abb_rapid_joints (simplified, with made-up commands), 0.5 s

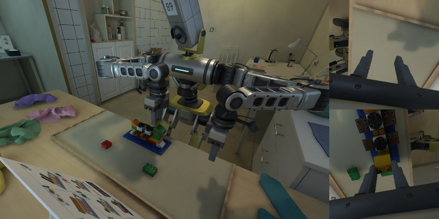R joints 91 13 -83 104 -87 98 2, 356 16 143, 0 -1 -100, -100 1 0, 30. L joints 98 66 -95 118 -86 91 -38, 379 272 121, 0 0 -100, 100 0 0, 46. Torso joints 313. Base. Camera 802 303 493, -76 -43 -49, -51 86 5
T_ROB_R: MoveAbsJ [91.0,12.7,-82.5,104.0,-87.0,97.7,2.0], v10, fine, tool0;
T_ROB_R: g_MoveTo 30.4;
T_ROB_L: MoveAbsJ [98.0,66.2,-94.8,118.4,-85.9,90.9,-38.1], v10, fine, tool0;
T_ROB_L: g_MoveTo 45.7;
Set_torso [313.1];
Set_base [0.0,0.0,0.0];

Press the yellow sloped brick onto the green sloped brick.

T_ROB_R: MoveAbsJ [89.9,12.9,-83.5,104.2,-88.3,96.6,1.8], v20, fine, tool0;
T_ROB_R: g_MoveTo 0.4;
T_ROB_L: MoveAbsJ [97.9,66.1,-94.8,118.1,-85.8,90.8,-38.3], v10, fine, tool0;
